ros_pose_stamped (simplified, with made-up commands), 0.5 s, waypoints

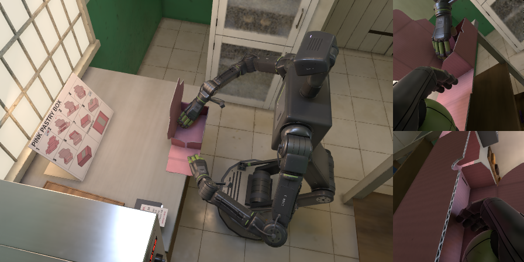R 510 -64 808, 46 -4 -88, 17 98 4, 70, tips 14 4 124, 21 90 125, 4 89 125, -13 89 122, -28 93 107. L 394 215 820, 26 -28 -92, -30 88 -36, 96, tips 15 12 123, 21 -105 124, 4 -107 125, -13 -107 122, -28 -105 102. Base. Camera 322 848 2075, 8 -56 -83, -98 -21 4
right_pose: {position: {x: 0.5099, y: -0.0635, z: 0.8083}, orientation: {x: 0.089, y: 0.967, z: -0.001, w: 0.241}}
right_gripper: {position: 0.0698}
right_thumb: {thumb_x: 0.0142, thumb_y: 0.0044, thumb_z: 0.1244}
right_index: {index_x: 0.0213, index_y: 0.0895, index_z: 0.1254}
right_middle: {middle_x: 0.0040, middle_y: 0.0889, middle_z: 0.1254}
right_ring: {ring_x: -0.0127, ring_y: 0.0894, ring_z: 0.1220}
right_little: {little_x: -0.0277, little_y: 0.0933, little_z: 0.1074}
left_pose: {position: {x: 0.3940, y: 0.2148, z: 0.8197}, orientation: {x: -0.174, y: 0.965, z: -0.165, w: 0.106}}
left_gripper: {position: 0.0960}
left_thumb: {thumb_x: 0.0151, thumb_y: 0.0122, thumb_z: 0.1230}
left_index: {index_x: 0.0208, index_y: -0.1054, index_z: 0.1238}
left_middle: {middle_x: 0.0041, middle_y: -0.1066, middle_z: 0.1251}
left_ring: {ring_x: -0.0126, ring_y: -0.1070, ring_z: 0.1218}
left_little: {little_x: -0.0281, little_y: -0.1049, little_z: 0.1019}
base: {forward: 0.0000, left: 0.0000, turn_left: 0.000}

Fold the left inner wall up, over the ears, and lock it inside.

right_pose: {position: {x: 0.5074, y: -0.0639, z: 0.8012}, orientation: {x: 0.093, y: 0.968, z: 0.006, w: 0.235}}
right_gripper: {position: 0.0660}
right_thumb: {thumb_x: 0.0259, thumb_y: 0.0078, thumb_z: 0.1251}
right_index: {index_x: 0.0205, index_y: 0.0901, index_z: 0.1255}
right_middle: {middle_x: 0.0041, middle_y: 0.0891, middle_z: 0.1255}
right_ring: {ring_x: -0.0127, ring_y: 0.0896, ring_z: 0.1220}
right_little: {little_x: -0.0289, little_y: 0.0930, little_z: 0.1072}
left_pose: {position: {x: 0.3315, y: 0.2243, z: 0.7927}, orientation: {x: -0.309, y: 0.902, z: -0.263, w: 0.145}}
left_thumb: {thumb_x: 0.0151, thumb_y: 0.0123, thumb_z: 0.1223}
left_middle: {middle_x: 0.0039, middle_y: -0.1068, middle_z: 0.1249}
left_ring: {ring_x: -0.0126, ring_y: -0.1071, ring_z: 0.1218}
left_little: {little_x: -0.0284, little_y: -0.1048, little_z: 0.1016}
